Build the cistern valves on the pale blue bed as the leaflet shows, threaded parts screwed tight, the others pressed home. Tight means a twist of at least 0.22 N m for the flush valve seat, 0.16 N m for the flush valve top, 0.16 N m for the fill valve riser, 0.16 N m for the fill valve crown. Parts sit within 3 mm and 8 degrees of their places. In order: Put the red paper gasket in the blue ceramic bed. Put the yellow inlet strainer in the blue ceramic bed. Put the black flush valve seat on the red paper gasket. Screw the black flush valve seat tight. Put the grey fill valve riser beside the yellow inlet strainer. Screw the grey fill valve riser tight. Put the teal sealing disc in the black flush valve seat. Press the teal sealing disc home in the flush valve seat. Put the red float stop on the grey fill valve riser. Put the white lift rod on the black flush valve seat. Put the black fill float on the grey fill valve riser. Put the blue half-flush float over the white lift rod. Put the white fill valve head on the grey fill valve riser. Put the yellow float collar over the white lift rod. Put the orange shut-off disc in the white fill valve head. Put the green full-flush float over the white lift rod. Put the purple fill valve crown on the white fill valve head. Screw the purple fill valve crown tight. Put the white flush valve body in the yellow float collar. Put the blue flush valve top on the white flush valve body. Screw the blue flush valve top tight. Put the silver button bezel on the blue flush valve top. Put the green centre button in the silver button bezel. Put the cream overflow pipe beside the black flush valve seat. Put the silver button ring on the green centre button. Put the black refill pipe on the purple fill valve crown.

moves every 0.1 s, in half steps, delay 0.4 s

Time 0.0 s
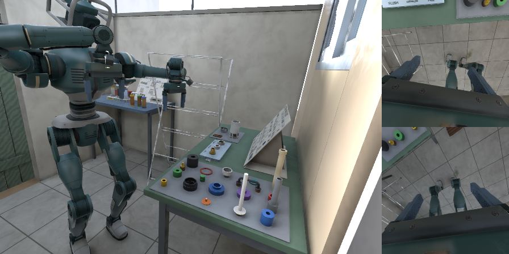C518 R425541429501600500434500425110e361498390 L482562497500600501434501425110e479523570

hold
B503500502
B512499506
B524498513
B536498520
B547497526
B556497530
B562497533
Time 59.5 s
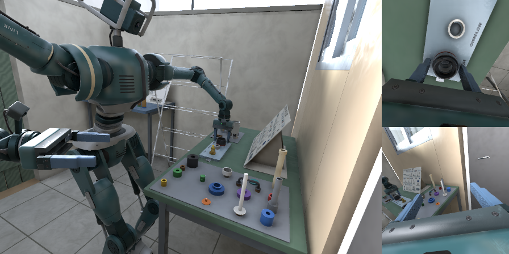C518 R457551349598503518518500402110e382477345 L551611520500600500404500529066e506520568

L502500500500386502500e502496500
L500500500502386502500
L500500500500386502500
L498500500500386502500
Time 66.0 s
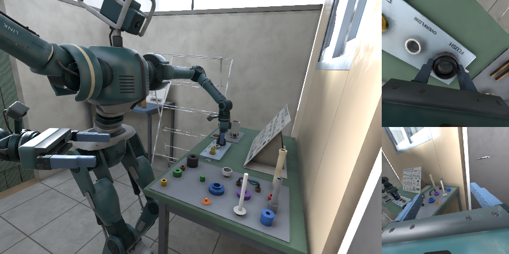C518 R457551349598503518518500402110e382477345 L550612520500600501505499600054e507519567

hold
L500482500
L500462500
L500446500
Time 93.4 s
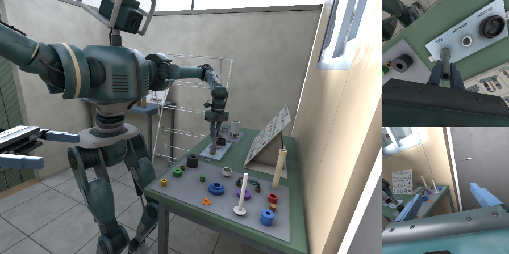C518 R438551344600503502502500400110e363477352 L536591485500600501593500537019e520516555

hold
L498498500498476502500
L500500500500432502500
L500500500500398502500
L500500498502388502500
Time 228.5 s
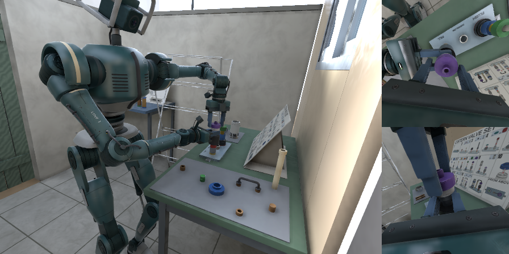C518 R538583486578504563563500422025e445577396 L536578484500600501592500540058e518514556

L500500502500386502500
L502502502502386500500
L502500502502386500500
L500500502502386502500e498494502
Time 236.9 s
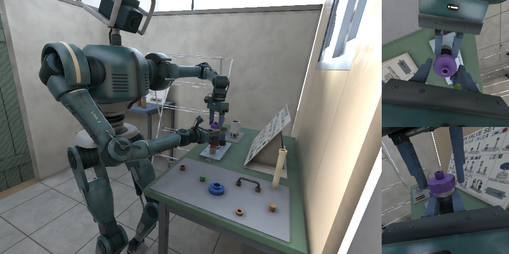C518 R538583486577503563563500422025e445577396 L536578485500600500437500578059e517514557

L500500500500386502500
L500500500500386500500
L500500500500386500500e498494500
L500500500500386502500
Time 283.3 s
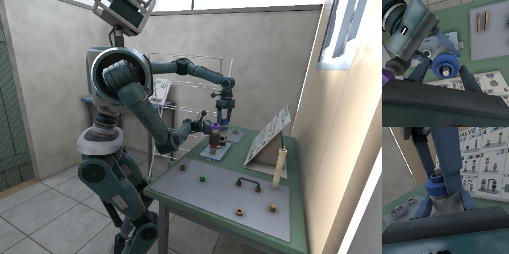C518 R555587519598502519519500402056e482583436 L550581520500600500575499566069e485510554

L500500500500546500490
L500502500500588498490
L500502500500610498500e502506500
L500500498498614498500
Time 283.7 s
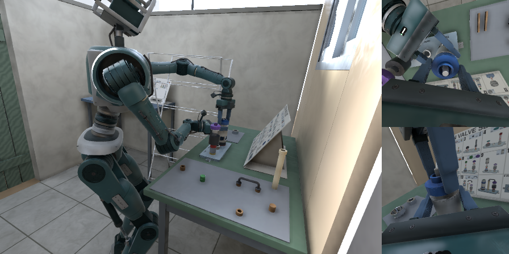C518 R555587519598502519519500402056e482583436 L550581520500600500576500565059e485510554

L500500498499616496500
L500500498499616496500e496506507
L498500500499616496500
L498500500499616496500e496500507
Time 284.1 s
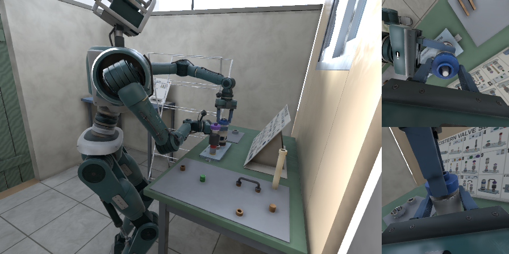C518 R555587519598502519519500402056e482583436 L551581520499600500599501510059e486512554

L498500500496616497500
L498500500496616497500
L498500500496616497500e496506509
L498500500496616497500
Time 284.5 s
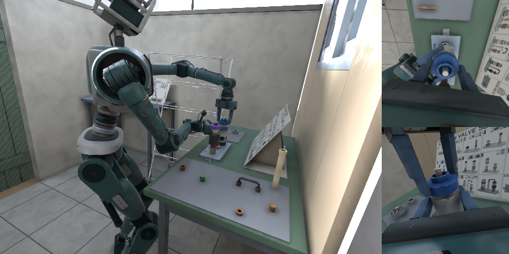C518 R555587519598502519519500402056e482582436 L551582520499600501575501434059e486513554

L498500502498616500500
L498500502498616500500e499504504
L498500502498616500500
L497500504500616500500
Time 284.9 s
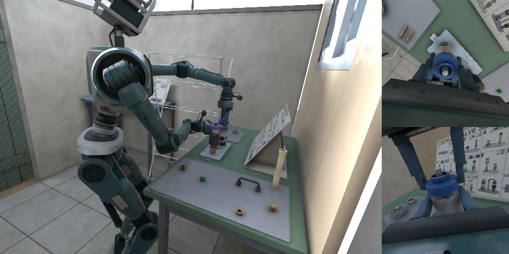C518 R555587519598502519519500402056e482583436 L551582520501600501502501400059e486514554

L497500504500616500500e500504502
L497500504500616500500
L499500504500614498500
L499500504500614498500e498502502
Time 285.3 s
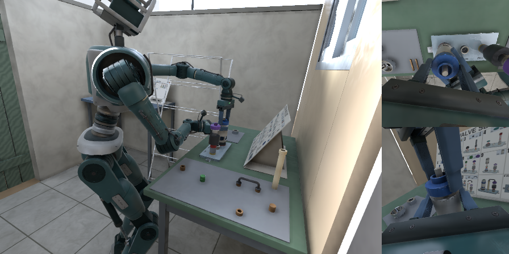C518 R555587519598502519519500402056e482582436 L551582520501600500428501431059e485515555

L499500504501616496500
L501500504501616496500
L501500504501616496500e495500505
L501500504499616494500
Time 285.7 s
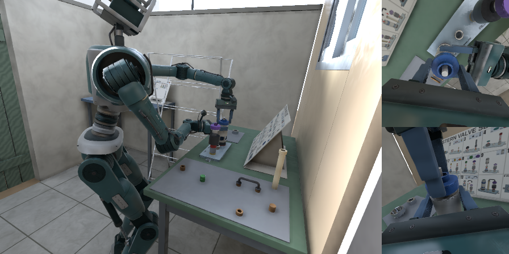C518 R555587519598502519519500402056e482582436 L551582520499600499400499505059e485517555

L502500502499616496500e494498507
L502500502497616495500
L502500502496614497500
L502500502496606497500e499502506
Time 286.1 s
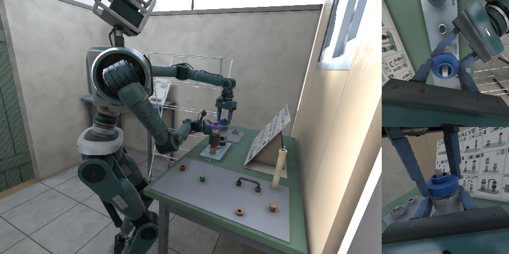C518 R555587519598502519519500402056e482583436 L550582520499600501436498577059e486517555

L502500502496568499500
L502500500498528500500
hold
hold
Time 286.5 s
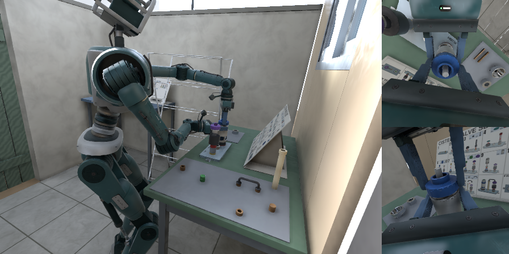C518 R555587519598502519519500402056e482583436 L550582520500600501513499599059e485518555

hold
hold
L502500500498500500510
hold
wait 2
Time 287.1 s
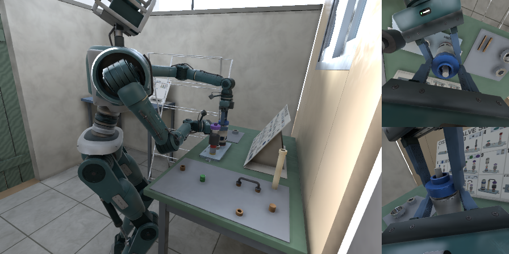C518 R555587519598502519519500402056e482582436 L550582520500600501534499594059e485518555

L500502502500474502500
L500502502500432502500
L502502500500400502500e500496502
L500502500500388502500
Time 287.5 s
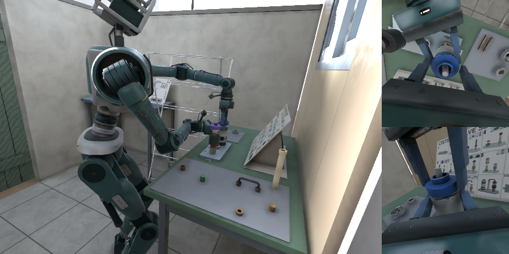C518 R555587519598502519519500402056e482582436 L551582520501600501534499594069e485518556

L500500500500386502500
L500502500499384504500e500496500
Re502502498 L502502500500384502500
L502502498500386502500
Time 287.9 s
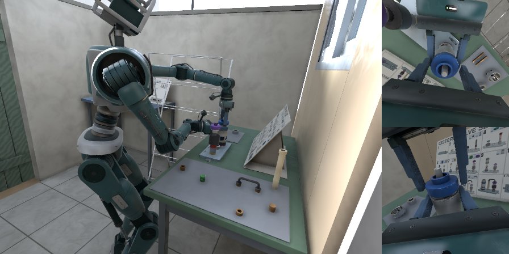C518 R555587519598502519519500402056e482582436 L550582520500600500483500599069e485518556

L500502500500386502500e500496500
L502500502500386502500
L502500500500386502500e500492498
L502502500499386504500
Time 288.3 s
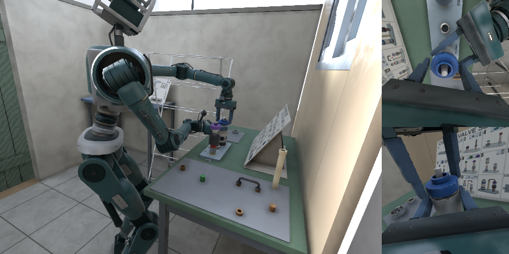C518 R555587519598502519519500402056e482582436 L550582520500600500416500554069e485517556

L502500500500386502500
Re498504500 L500502500500386502500e500494500
L502502500500386502500
L502502500500386502500
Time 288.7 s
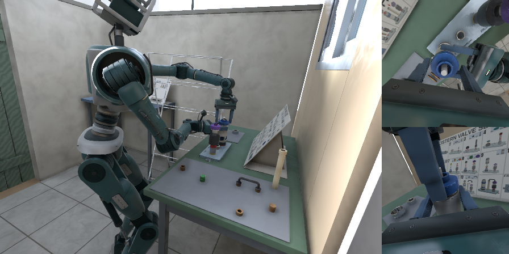C518 R555587519598502519519500402056e482582436 L550582520500600500403500475069e485516556

L500502500500386502500e500496500
L500502500500386502500
L502500500500386502500e501488496
L502502500499386504500
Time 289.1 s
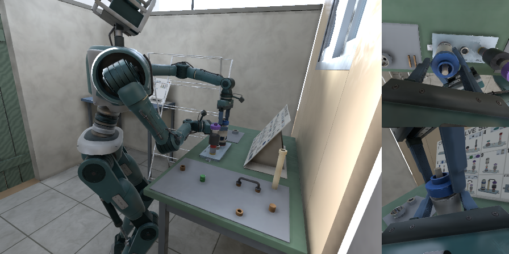C518 R555587519598502519519500402056e482582435 L550582520500600500452501412069e485515555

L502500500498386502500
L500502500498386502500e500494502
L500502500500386502500
L502500500500386502500
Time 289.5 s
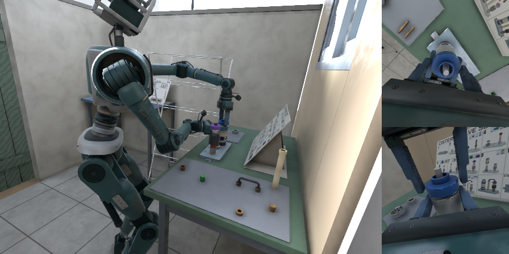C518 R555587519598502519519500402056e482582436 L550582520500600501532501405069e485514555

L502502500500386502500e503494496
L502502502500386502500
L502502500499386504500
L500502500499386504500e498490498
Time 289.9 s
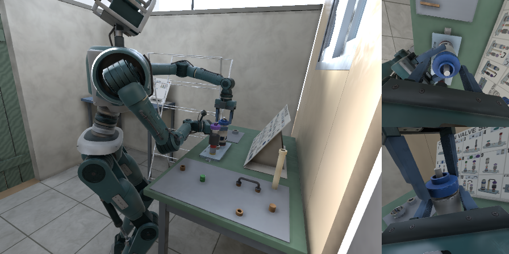C518 R555587519598502519519500402056e482582435 L550582520500600500591500459069e485513555

L500502500500410502500
L502500500500454500500
hold
hold
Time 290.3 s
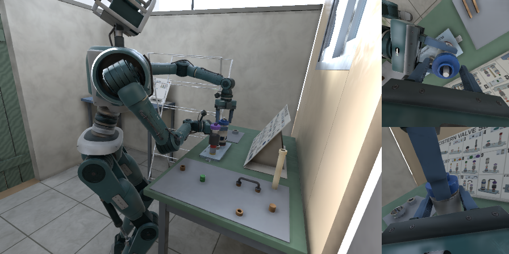C518 R555587519598502519519500402056e482582435 L550582520500600500592500539069e485512555

L502500500500500500460
L500502500500500500460
L500502500500500500460
L500502500500502502490
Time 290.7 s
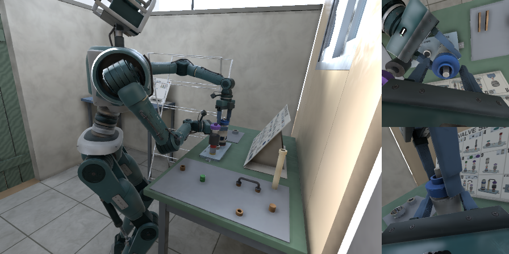C518 R555587519598502519519500402056e482582435 L550582520500600500576500565069e485511554

L500502500500526500490
L500502500500568500490
L500502500500602500500e500506500
L498502498500614498500
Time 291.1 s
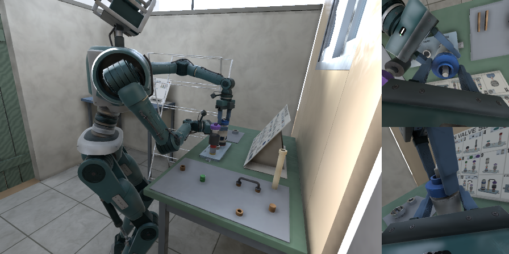C518 R555587519598502519519500402056e482582435 L550582520501600500576500565059e485511554

L498502498500614498500
L498502498501614496500e499506504
L498502498499616496500
L498502498499616496500e496504507
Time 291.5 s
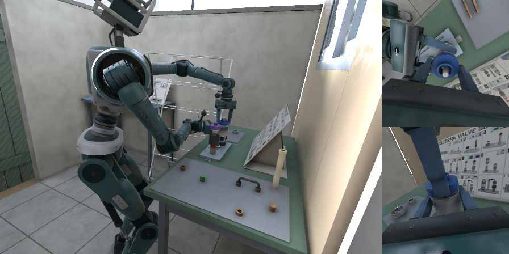C518 R555587519598502519519500402056e482582435 L551582520500600500598500519059e485512554

L496502499498616498500
L496502499498616498500e496502507
L496502499496616499500
L496502499496614499500
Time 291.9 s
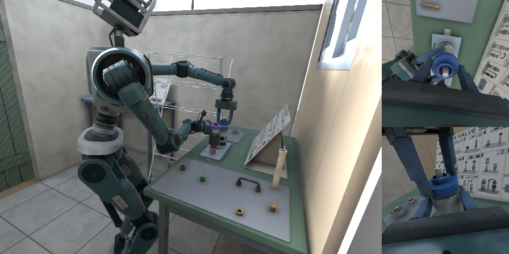C518 R555587519598502519519500402056e482582435 L551582520500600501581501441059e486513554

L496502501496614499500e496502507
L496502501498614500500
L496502501498616500500
L496502501498616500500
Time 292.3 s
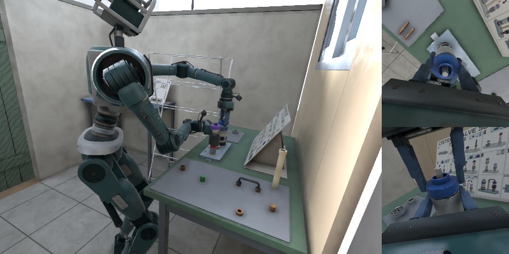C518 R555587519598502519519500402056e482582436 L551582520500600501511501401059e486514554

L495502503500614500500e499506504
L497502504500614500500
L497502504502614500500e500500498
L497500504502614498500
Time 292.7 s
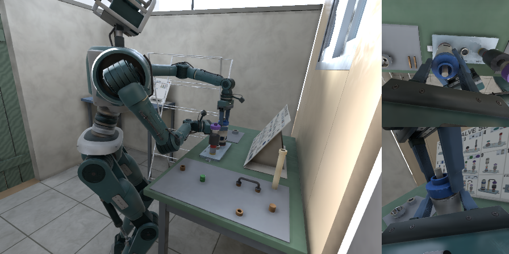C518 R555587519598502519519500402056e482582436 L551582520501600500435501424059e485515555

L497500504500614498500
Re498504498 L499500504501614496500e497502504
L499500504501616496500
L499500504501616496500
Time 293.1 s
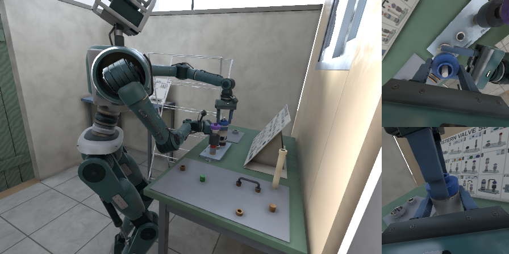C518 R555587519598502519519500402056e482582436 L551583520500600500400500496059e485517555

L499500504499614496500e498500508
L500500502499614496500
L502500502496614497500
L502500502496614497500e498502508
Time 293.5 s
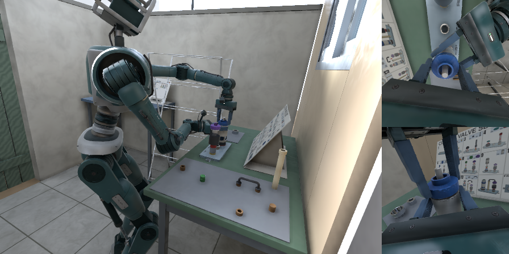C518 R555587519598502519519500402056e482582436 L550583520499600501429499570059e485517555

L500500502496590497500
L500500500496546499500
hold
L500500500498502502500
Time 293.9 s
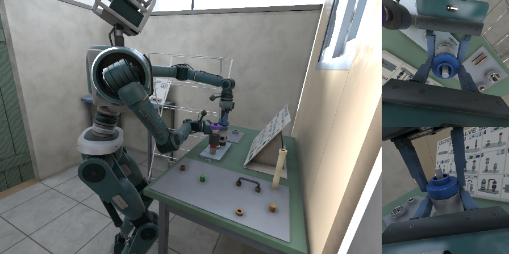C518 R555587519598502519519500402056e482582436 L550583520499600501503499600059e485518555

hold
hold
L500500500498500502510
hold
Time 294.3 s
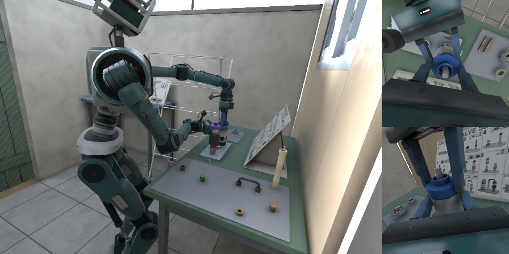C518 R555587519598502519519500402056e482582435 L550583520501600501533499594059e485518556

hold
hold
L502502500500474500500
L502502500500430502500
